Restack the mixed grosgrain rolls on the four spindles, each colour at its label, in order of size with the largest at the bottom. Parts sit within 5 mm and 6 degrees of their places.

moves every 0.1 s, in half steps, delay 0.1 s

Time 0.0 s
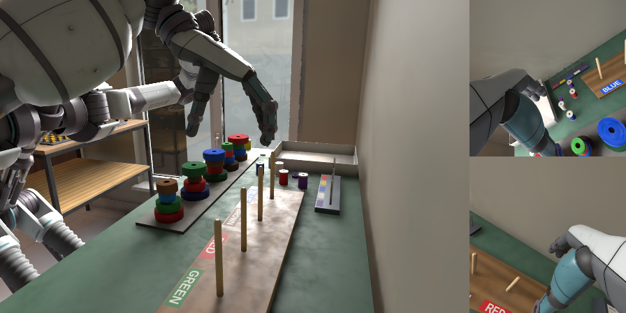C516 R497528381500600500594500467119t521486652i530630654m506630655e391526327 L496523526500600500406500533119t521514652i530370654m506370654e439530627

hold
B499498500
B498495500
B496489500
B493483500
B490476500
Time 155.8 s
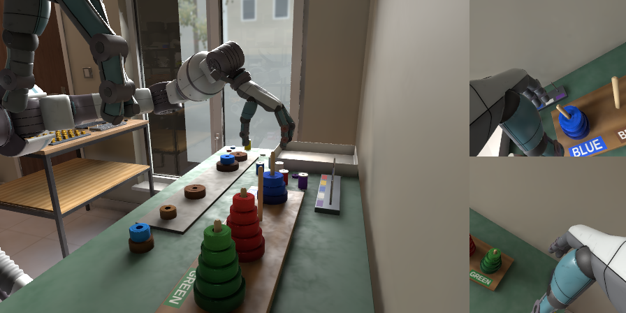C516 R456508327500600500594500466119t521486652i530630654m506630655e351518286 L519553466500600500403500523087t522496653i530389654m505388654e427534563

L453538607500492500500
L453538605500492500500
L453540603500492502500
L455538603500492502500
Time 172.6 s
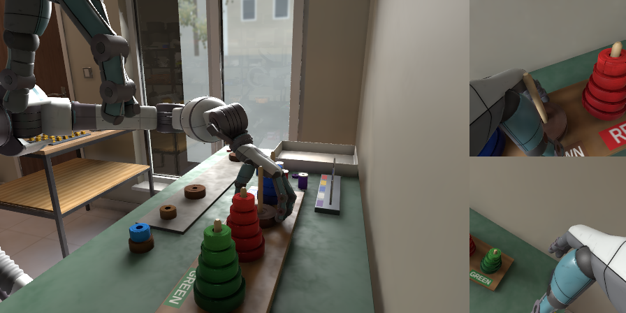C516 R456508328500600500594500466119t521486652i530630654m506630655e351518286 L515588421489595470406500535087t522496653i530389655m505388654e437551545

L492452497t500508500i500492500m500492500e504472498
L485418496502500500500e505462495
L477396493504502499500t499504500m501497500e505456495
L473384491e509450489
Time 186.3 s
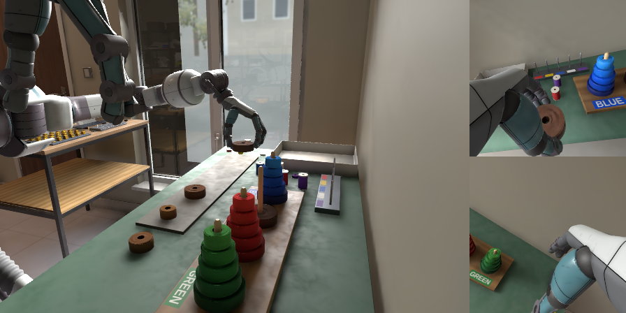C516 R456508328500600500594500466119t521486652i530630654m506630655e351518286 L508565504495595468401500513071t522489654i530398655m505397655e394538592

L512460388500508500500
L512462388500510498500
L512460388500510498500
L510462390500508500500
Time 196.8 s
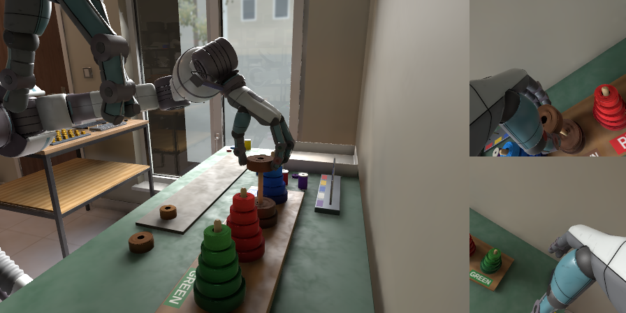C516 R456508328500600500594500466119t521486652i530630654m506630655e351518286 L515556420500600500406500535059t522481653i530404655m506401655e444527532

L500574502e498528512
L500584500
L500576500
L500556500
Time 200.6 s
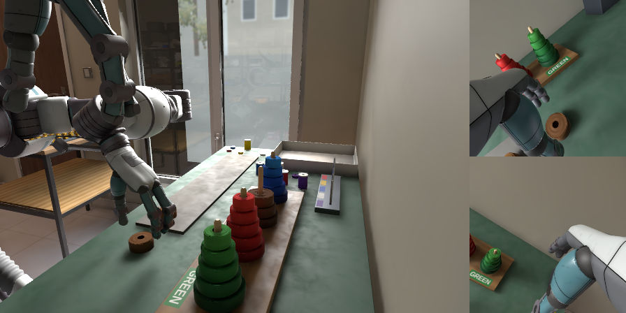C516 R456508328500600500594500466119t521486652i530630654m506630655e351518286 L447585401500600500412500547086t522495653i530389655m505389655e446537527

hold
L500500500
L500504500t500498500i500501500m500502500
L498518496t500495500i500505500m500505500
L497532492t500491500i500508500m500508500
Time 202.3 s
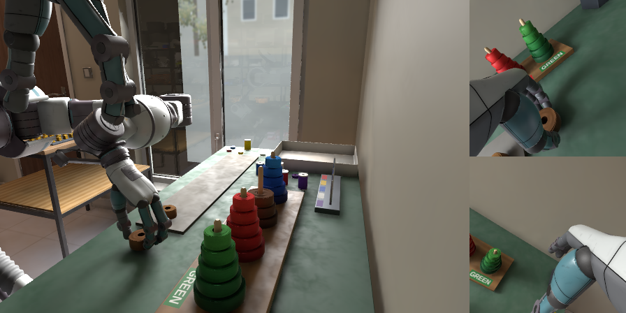C516 R456508328500600500594500466119t521486652i530630654m506630655e351519286 L448589400500600500412500548048t522477653i530411654m506408655e446539527

L565422520500496500500e489456528
L584428526500494500500
L594436528500494500500
L595440530500494500500
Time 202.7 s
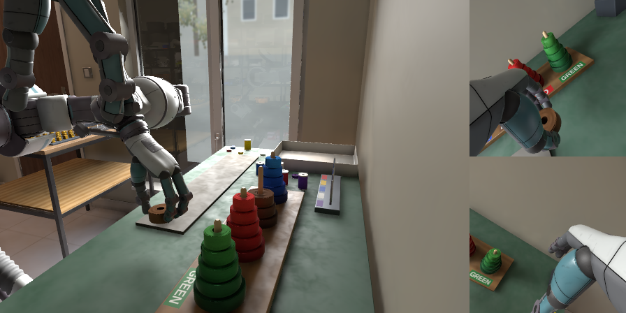C516 R456508328500600500594500466119t521486652i530630654m506630655e351518286 L463575404499600500411499545048t522477653i530411654m505408654e444532531

L596438528500494498500e492476517
L596436528500494498500e494476513
L594438528500494498500e495474507
L597436530500494498500e496478502
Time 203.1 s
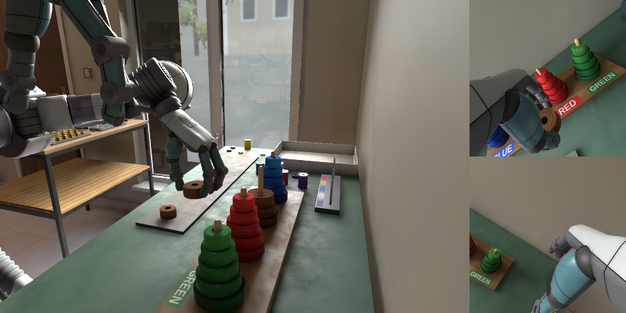C516 R456508328500600500594500466119t521486652i530630654m506630655e351518286 L482562410500600500409500541048t522477653i530411654m505408654e443527534

L595438530500494498500e498476498
L596442528500494500500e501480492
L601456530500494500500e503488490
L603472529500494498500e504494487
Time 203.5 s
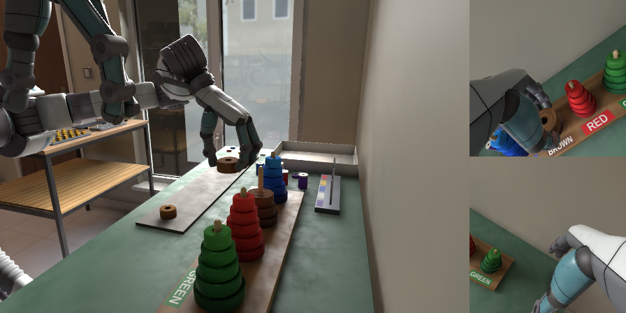C516 R456508328500600500594500466119t521486652i530630654m506630655e351519286 L502551416499600500407499538048t522477653i530411654m505408654e443523532

L586490527500494498500e503500492
L561504520e503504494
L532506510500498498500e500502500
Lt499482497
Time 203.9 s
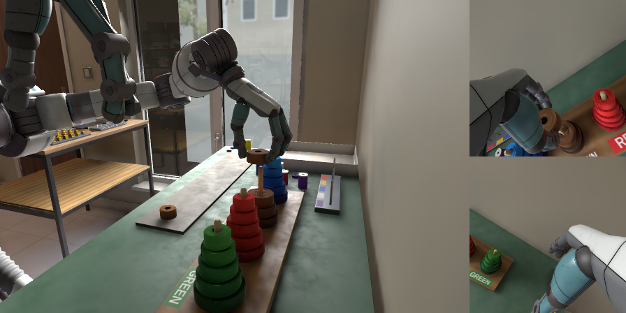C516 R456508328500600500594500466119t521486652i530630654m506630655e351519286 L515550420499600500406499535048t522477653i530411654m505408654e444524531

hold
hold
hold
L502508500
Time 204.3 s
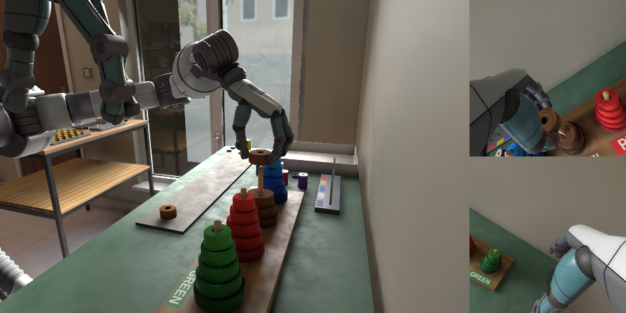C516 R456508328500600500594500466119t521486652i530630654m506630655e351518286 L515550420500600500406500535048t521477653i530411654m505408654e443523531

L502516500
L502524500
L500526500
L500532500
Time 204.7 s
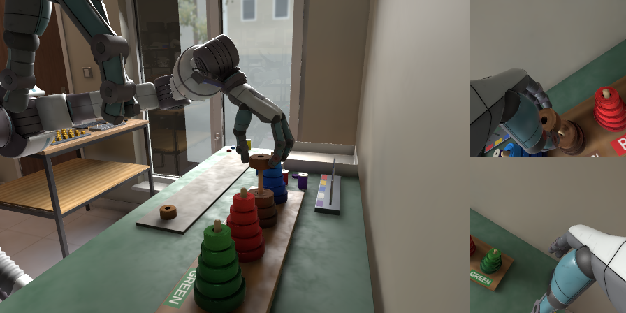C516 R456508328500600500594500466119t521486652i530630654m506630655e351518286 L515555420500600500406500535048t521477653i530411654m505408654e444525531

L500540500
L500552500
L500558500e499524508
L500552500e499516506
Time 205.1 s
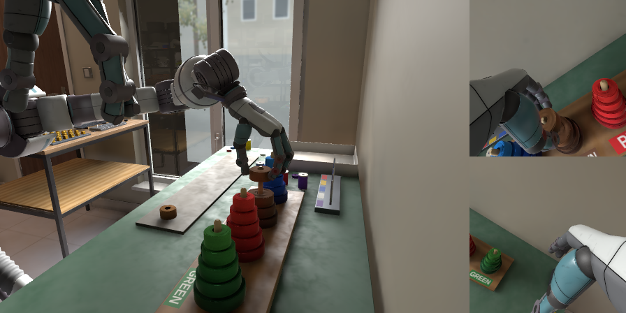C516 R456508328500600500594500466119t521486652i530630654m506630655e351518286 L515564420500600500406500535048t521477653i530411654m505408654e444530532

L500536500
L500522500
L500518500
L500510500
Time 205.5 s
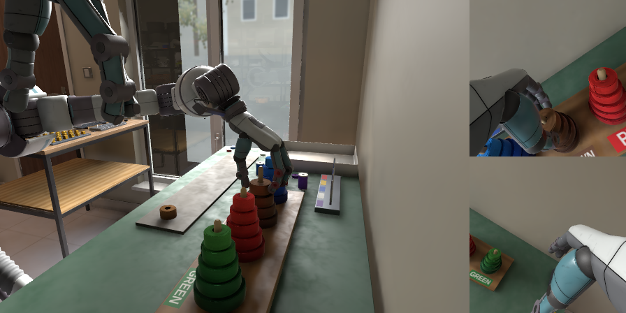C516 R456508328500600500594500466119t521486652i530630654m506630655e351518286 L515569420500600500406500535048t521477653i530411654m505408654e443532533

Lt501482497
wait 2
Lt501491499i500505499m500504499
L500500500t499500500i500501500m500501500
Lt500501500i500499500m500499500
hold
L500500500t500500499i500499500m500499500
L500496500t500501500i500499500m500499500
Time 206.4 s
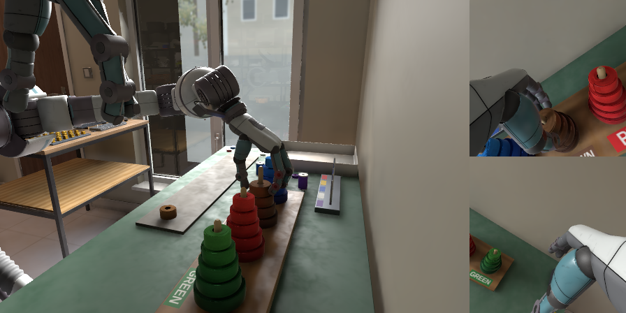C516 R456508328500600500594500466119t521486652i530630654m506630655e351518286 L515570420500600500406500535051t521480653i530409654m505407655e443532533

L496476501t500504500i500494500m500495500
L492450501t500508500i500490500m500492500
L476418505t500509500i500488500m500490500e495460505
L459404509i500491500m500492500
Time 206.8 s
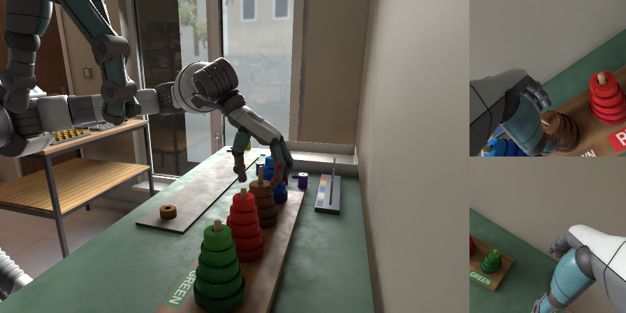C516 R456508328500600500594500466119t521486652i530630654m506630655e351518286 L514561420500600500406500535067t521487653i530400654m505399655e443529533

L433420515
L413464517500502500500t501501500
L402514521e478506549
L400548523500502502500m501500500e475516556
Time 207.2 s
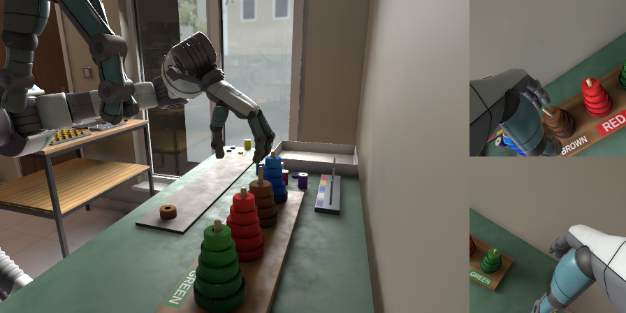C516 R456508328500600500594500466119t521486652i530630654m506630655e351518286 L498552423501600499407501536075t521490653i530395654m505394655e440525541

L398570523e475522554
L400574521500502502500e476526547
L400576521e476528545
L400576521500502502500e477530541
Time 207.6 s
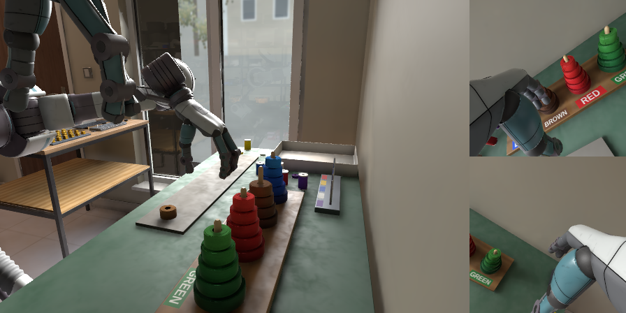C516 R456508328500600500594500466119t521486652i530630654m506630655e351518286 L478565428501600500407501536075t522490653i530395654m506394655e435530551

L402576521e478530537
L406572520501502504500e480528533
L421560516e485520522
L441542512500502502500
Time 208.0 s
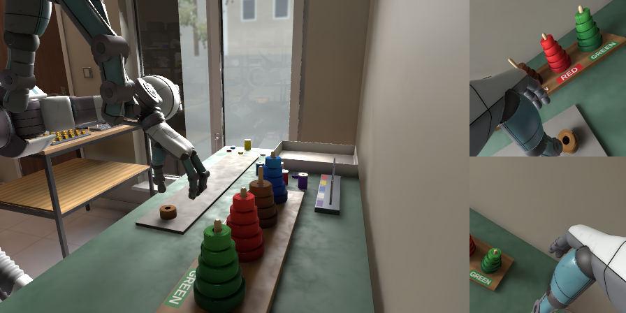C516 R456508328500600500594500466119t521486652i530630654m506630655e351518286 L460579432501600500407501537075t522490653i530395654m506394655e431535558

L469524506
L488510503
hold
hold
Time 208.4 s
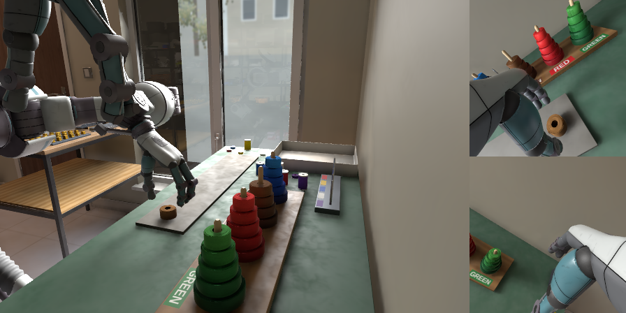C516 R456508328500600500594500466119t521486652i530630654m506630655e351518286 L456582433500600500407500538075t522490653i530395654m506394655e430536559

hold
L499516496t500495500i500504500m500504500
L497534492t500492500i500508500m500507500
L497546492t500489500i500511500m500510500
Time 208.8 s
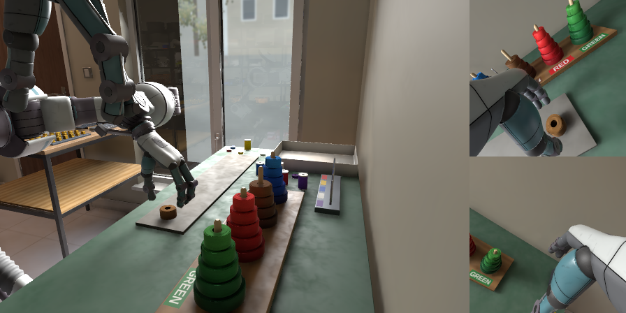C516 R456508328500600500594500466119t521486652i530630654m506630655e351518286 L455585432500600500407500538067t522486653i530399654m506398655e430538558

L499540494t500489500i500511500m500511500
L499526496t500490500i500511500m500511500
L500514498t500491500i500511500m500511500
Lt500491500i500504500m500505500
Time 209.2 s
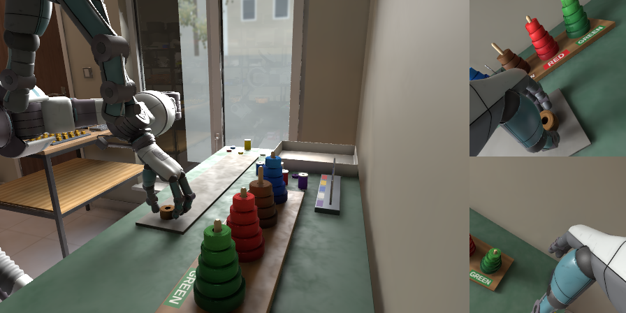C516 R456508328500600500594500466119t521486652i530630654m506630655e351518286 L455591431500600500407500538041t522474653i530413654m506411655e431541558

Lt500498500i500504500m500505500
Lt500497499m500502499
L500500500t500491498i499507498m500505498
L502490500t501484496i499509497m500506497
L508476499m500505498e501484496
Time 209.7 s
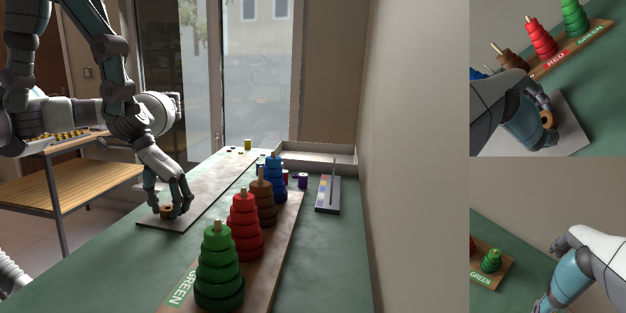C516 R456508328500600500594500466119t521486652i530630654m506630655e351519286 L455591431500600500407500538037t522472653i530416654m506413654e431541558

L526450495t501483496i500510498m500507498e505470491
L547430492t501484497
L571422487
L587426483502498500500
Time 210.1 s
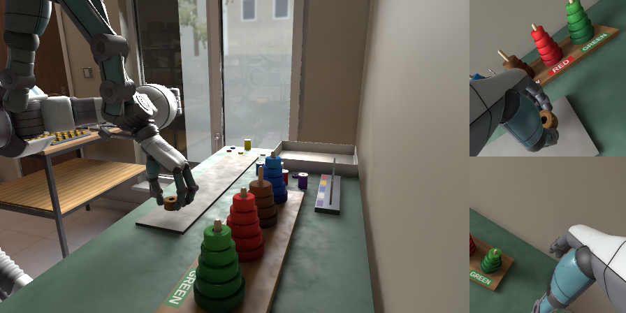C516 R456508328500600500594500466119t521486652i530630654m506630655e351519286 L462581430500600500407500538036t522472653i530416654m506414654e432535555

L594430482e522470463
L594430482500498500500e520470465
L595430484e518468465
L593432484500498498500
